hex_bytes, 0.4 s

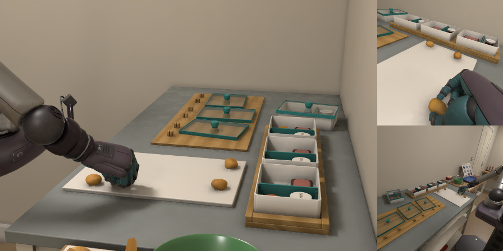R -146 445 1034, 8 86 50, 100 -9 0, 12, tips 15 28 125, 15 66 125, 7 43 70, -10 40 62, -21 39 56. Base. Camera 1322, 0 30 96, 100 0 0

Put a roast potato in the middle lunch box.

86381B75880C8077E7FFF80080080080080080080080080080080080080080A7F2800800800
